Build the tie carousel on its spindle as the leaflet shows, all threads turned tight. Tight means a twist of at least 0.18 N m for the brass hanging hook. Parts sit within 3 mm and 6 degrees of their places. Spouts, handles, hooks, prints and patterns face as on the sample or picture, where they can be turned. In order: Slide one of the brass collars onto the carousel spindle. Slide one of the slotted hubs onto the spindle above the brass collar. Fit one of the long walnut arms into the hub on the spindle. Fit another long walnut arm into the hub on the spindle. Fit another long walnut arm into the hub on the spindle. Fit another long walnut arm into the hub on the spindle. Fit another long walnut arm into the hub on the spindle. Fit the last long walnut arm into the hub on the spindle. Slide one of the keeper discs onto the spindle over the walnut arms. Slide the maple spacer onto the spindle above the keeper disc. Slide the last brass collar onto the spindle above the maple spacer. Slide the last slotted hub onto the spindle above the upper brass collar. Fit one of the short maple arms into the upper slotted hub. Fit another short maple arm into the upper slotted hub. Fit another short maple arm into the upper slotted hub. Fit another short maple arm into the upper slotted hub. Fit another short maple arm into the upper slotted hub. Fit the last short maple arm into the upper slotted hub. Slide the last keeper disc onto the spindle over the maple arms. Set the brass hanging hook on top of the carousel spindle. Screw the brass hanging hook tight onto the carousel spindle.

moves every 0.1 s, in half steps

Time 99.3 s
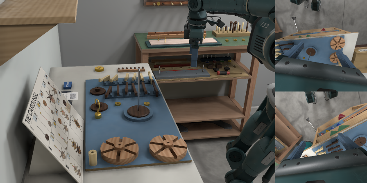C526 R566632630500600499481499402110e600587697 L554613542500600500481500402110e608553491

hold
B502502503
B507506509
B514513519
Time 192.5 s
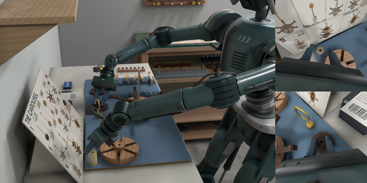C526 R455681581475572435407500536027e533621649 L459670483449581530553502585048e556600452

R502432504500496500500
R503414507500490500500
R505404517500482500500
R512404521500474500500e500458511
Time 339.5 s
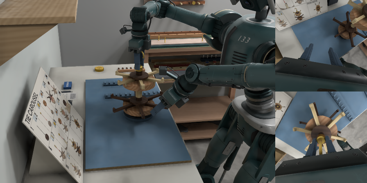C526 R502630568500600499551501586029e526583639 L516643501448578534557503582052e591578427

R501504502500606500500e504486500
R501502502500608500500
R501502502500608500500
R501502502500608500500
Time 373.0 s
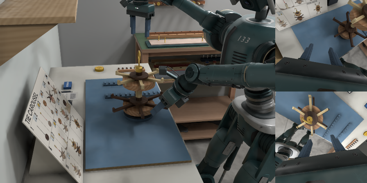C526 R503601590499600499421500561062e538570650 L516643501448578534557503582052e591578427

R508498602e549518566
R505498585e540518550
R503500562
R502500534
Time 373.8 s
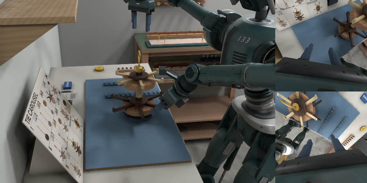C526 R504601607499600499420500561062e547575662 L516643501448578534557503582052e591578427

R500500500
hold
hold
hold
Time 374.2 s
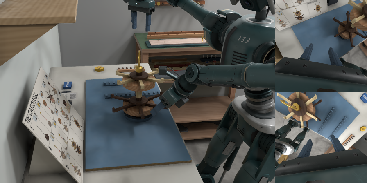C526 R504601607499600499421500561062e547575662 L516643501448578534557503582052e591578427

hold
hold
hold
hold
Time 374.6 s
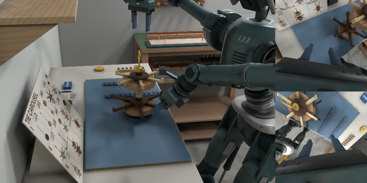C526 R504601607499600499421500561062e547575662 L516643501448578534557503582052e591578427

done
